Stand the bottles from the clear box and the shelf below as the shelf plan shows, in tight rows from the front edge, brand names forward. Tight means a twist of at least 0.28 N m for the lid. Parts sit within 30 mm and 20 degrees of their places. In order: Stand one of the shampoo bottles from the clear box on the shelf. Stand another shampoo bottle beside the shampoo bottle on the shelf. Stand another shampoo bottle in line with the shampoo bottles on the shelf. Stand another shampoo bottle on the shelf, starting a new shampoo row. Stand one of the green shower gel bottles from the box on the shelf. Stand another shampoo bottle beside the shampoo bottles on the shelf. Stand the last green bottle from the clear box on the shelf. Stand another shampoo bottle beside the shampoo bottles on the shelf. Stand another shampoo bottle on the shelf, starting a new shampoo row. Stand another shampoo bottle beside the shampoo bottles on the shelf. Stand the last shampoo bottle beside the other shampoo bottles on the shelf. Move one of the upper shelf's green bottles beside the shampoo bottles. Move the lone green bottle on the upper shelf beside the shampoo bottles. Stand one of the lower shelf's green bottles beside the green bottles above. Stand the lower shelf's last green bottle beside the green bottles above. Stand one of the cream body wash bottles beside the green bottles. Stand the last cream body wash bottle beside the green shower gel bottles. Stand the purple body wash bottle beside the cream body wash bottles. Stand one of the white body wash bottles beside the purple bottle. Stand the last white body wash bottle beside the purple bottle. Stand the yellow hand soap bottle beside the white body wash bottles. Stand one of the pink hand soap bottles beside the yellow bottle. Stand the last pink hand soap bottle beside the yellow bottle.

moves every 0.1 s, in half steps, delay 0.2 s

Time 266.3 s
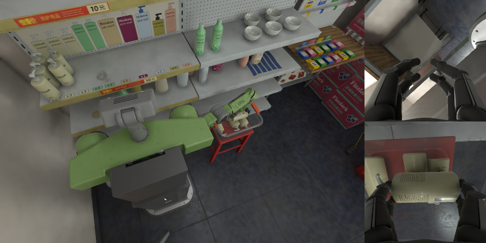C562 R619803428500600499595500532126t518426646i518574646m482573646r482426646e558730383 L414855271520519404565571527020t518518646i518482647m482482647r482518647e413774301

Rt500501500i500500501m500499500r500501500
Rt500499500i500501500m500501500r500499500
Rt500498500m500501501r500499500
Rt500498500i500501500m500501501r500499500
R497500497t500498499i500502499m500501500r500498499
Rt500496497i500504497m500504497r500495497
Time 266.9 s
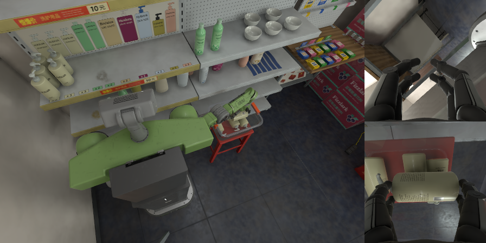C562 R619803428500600500595500532126t519424645i518576645m482577645r482423645e558729383 L414855271520519404565571527020t518518646i518482647m482482647r482518647e413774301

Rt500497498i500503498r500496498
Ri500502499m500502498r500498499
hold
R498488499r500501500
R498472499e499498498
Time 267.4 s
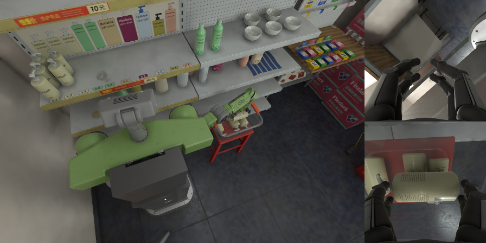C562 R619803428500600500595500532126t519420643i518580643m482580643r482419643e558729383 L414855271520519404565571527020t518518646i518482647m482482647r482518647e413774301

R498454499
R499442498
R499442498500496500500
R497450497501488498500
R493462494501474496500
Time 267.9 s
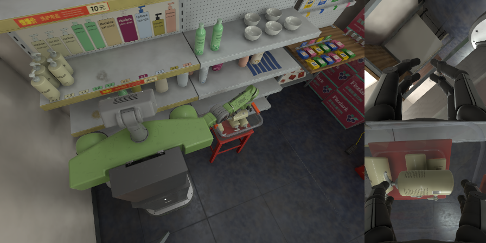C562 R619794428500600500595500533126t519420643i518580643m482580643r482420643e557726382 L414855271520519404565571527020t518518646i518482647m482482647r482518647e413774301

R490474491502460494500
R488482490504448493500
R488486490505440491500
R487486488503438490500
R487486488503438490500
